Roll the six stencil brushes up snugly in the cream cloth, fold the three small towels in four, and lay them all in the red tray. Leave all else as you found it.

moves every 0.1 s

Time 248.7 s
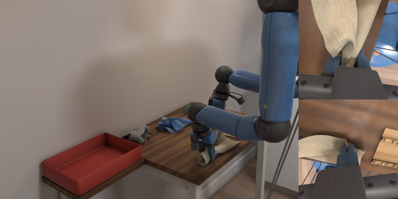C519 R563656596487599505533500594002e645606565 L549674562521594526578500437031e583607482

hold
hold
hold
hold
L500500500500500500497
hold
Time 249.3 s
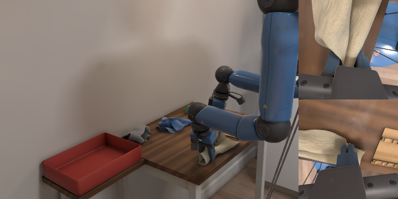C519 R563656596487599505534500594002e645606565 L549674562521594526578500437031e583607482

hold
hold
L500500500500500500497
hold
L500499500500499500497
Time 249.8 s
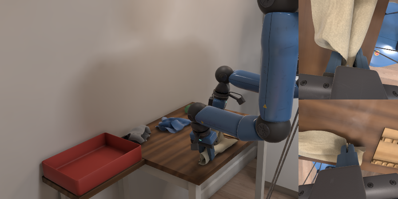C519 R563656596487599505534500594002e645606565 L549674562521594526578500437027e583607482

hold
L500500500500500500500
hold
L500500500500500500497
hold
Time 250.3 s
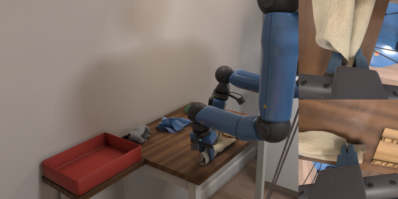C519 R563656596487599505534500594002e645606565 L549674562521594527578500438025e583607482

hold
hold
hold
hold
hold
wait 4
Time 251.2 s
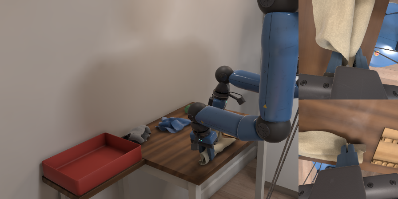C519 R563656596487599505534500594002e645606565 L549674562521594527578500438025e583607482

R497501503 L498500502
R494501507 L496500504
R494501509 L495500505500499500500
R494502508 L495500505
R494501507 L495499505500499500500
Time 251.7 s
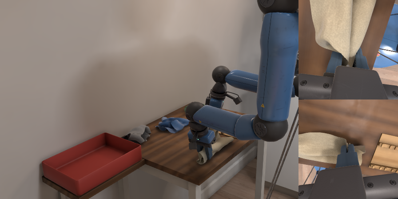C519 R560657600487599505534500594002e642605567 L547674564521594527579500439025e582607484

R495500507 L496499504
R495501506 L496500504500499500500
R495501506 L496500504
R496501506 L497500503500499500500
R497500505 L497500503
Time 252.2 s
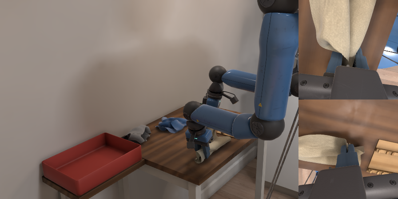C519 R557657603487599505534500594002e638605569 L545674566521594527580500440025e580607486

R497500504 L497500503500499500500
R497500504 L498500502
hold
hold
R500500500
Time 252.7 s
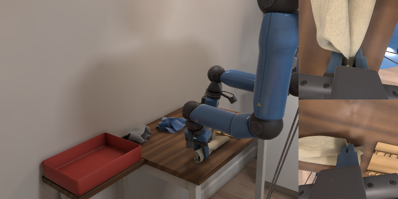C519 R556657604487599505534500594002e637604569 L544674567521594527580500440025e579607487

hold
hold
R504496496502504505500
R509492493505507511500
R511492491506508513500
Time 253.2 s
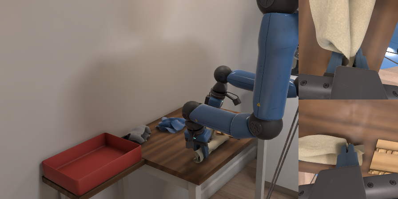C519 R558656603480598509539499592002e643606566 L544674567521594527580500440025e579607487

R511493491505507513500
R511497491505506512500
R510501491506505510500
R510503491506505510500
R510504491505505510500
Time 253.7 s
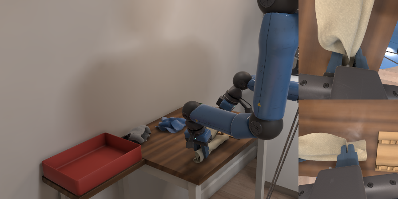C519 R564655597460588524550499587002e662607559 L544674567521594527580500440025e579607487

R510504491505504510500
R510504491506504510500
R509505492506503509500
R507508493505502508500
R506509493505502508500
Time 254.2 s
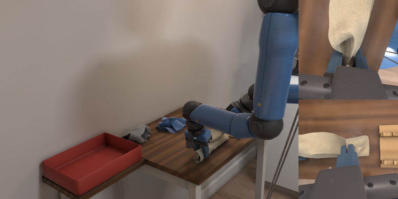C519 R569658593447577535555500583002e677605556 L544674567521594527580500440025e579607487

R506509494505503508500
R507510494505503507500
R507509494505502507500
R508507493506501508500
R508506492506501509500
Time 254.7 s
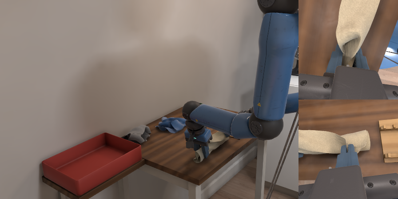C519 R573663589438564545558499581002e685603559 L544674567521594527580500440025e579607487

R505504494
R502501498501500502500
R500499500500500500500
hold
R500500501
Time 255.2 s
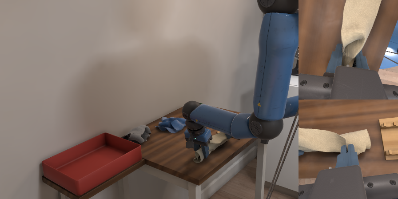C519 R574663588436562546558500581002e687602560 L544674567521594527580500440025e579607487

hold
hold
hold
R502500498
R505501496
